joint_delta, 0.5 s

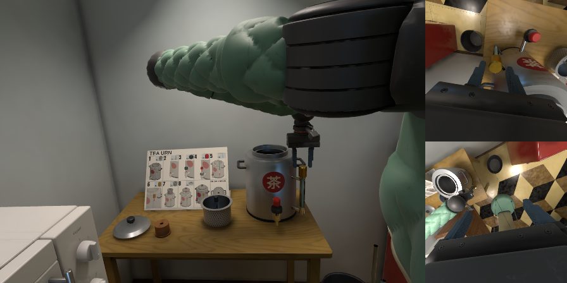R joints 119 28 -92 101 -63 96 -106, 687 1 704, 0 0 -100, 0 -100 0, 110. L joints 98 52 -116 121 83 -70 -106, 646 231 256, 0 0 -100, -10 100 0, 44. Torso joints 799. Base. Camera -262 317 595, 93 27 -25, 26 -96 -8

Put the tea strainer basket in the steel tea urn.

R500499500499500500500500 L553603495557520457548500 B500500500
